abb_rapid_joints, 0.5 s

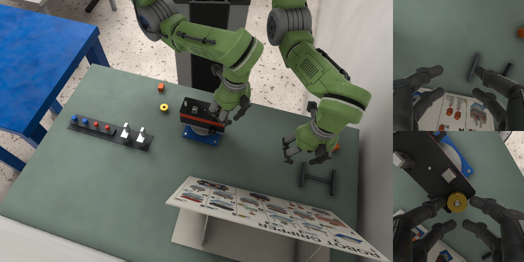R joints -45 -11 39 86 117 152 35, 346 65 929, 0 0 -100, -60 80 0, 33, tips 18 -25 147, 18 23 147, -18 12 143, -18 -11 143. L joints 10 -12 42 80 125 141 25, 455 264 910, 0 0 -100, 0 100 0, 42, tips 18 29 146, 18 -29 147, -18 -29 146, -18 29 146. Torso joints 800. Base. Camera 770 -7 1603, -48 -2 -88, -4 100 -1
T_ROB_R: MoveAbsJ [-44.8,-10.8,38.9,85.8,116.8,151.6,35.0], vmax, fine, tool0;
T_ROB_R: g_MoveTo 32.7;
T_ROB_R: Set_thumb [18.3,-25.3,146.8];
T_ROB_R: Set_index [18.4,23.4,146.8];
T_ROB_R: Set_middle [-18.4,12.3,143.0];
T_ROB_R: Set_ring [-18.4,-10.9,143.4];
T_ROB_L: MoveAbsJ [10.0,-12.0,41.6,80.1,125.3,141.2,25.1], vmax, fine, tool0;
T_ROB_L: g_MoveTo 42.0;
T_ROB_L: Set_thumb [18.5,28.9,146.3];
T_ROB_L: Set_index [18.4,-29.1,146.6];
T_ROB_L: Set_middle [-18.4,-28.8,146.2];
T_ROB_L: Set_ring [-18.4,28.8,146.2];
Set_torso [800.3];
Set_base [0.0,0.0,0.0];

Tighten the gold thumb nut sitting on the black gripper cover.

T_ROB_R: MoveAbsJ [-47.6,-18.5,50.9,78.8,122.5,144.6,-23.0], vmax, fine, tool0;
T_ROB_R: g_MoveTo 22.7;
T_ROB_R: Set_thumb [18.3,-17.1,146.8];
T_ROB_R: Set_index [18.4,19.2,146.8];
T_ROB_R: Set_middle [-18.4,19.5,146.3];
T_ROB_R: Set_ring [-18.4,-18.3,146.7];
T_ROB_L: g_MoveTo 42.3;
T_ROB_L: Set_thumb [18.5,29.1,146.4];
T_ROB_L: Set_index [18.4,-29.2,146.1];
T_ROB_L: Set_middle [-18.4,-29.2,146.3];
T_ROB_L: Set_ring [-18.4,29.2,146.3];
Set_base [0.2,-0.1,0.0];
